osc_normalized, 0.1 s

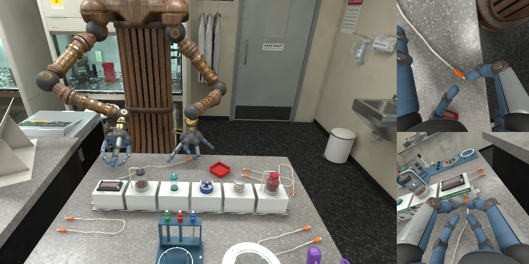R 697 -21 124, 87 2 -50, -44 -43 -79, 30, tips 0 -25 179, 25 0 179, 0 25 178, -25 0 179. L 489 354 26, 0 -1 -100, -86 -52 1, 35, tips 0 27 163, 146 0 157, 0 -28 162, -146 0 157. Base. Camera 1661 394 812, -88 0 -47, -1 100 2

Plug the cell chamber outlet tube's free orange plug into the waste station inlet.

[-0.043, 0.001, 0.042, 0.103, 0.011, -0.043, 0.69, 0.000, 0.000, 0.000, 0.000, 0.000, 0.000, 0.000, 0.000, 0.000, 0.000, 0.000, 0.000, 0.000, 0.000, 0.000, 0.000, 0.000, 0.000, 0.64, 0.000, 0.000, 0.000, 0.000, 0.000, 0.000, 0.000, 0.000, 0.000, 0.000, 0.000, 0.000, 0.000, 0.000, 0.000]
